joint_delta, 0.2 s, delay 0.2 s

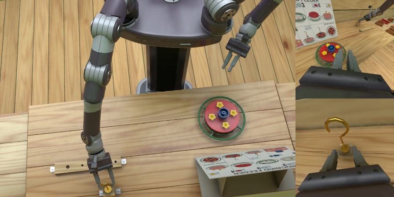R joints 11 84 29 35 112 26 42, 667 -212 91, 68 29 -67, 38 -92 0, 48. L joints 117 51 43 113 50 43 -24, 154 265 227, 80 -40 -45, -46 -89 -1, 18. Torso joints 957. Base. Camera 945 13 1589, -41 -5 -91, -9 100 -2

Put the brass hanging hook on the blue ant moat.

R484623361466427476598500 L500501500500500500500500 B500500500
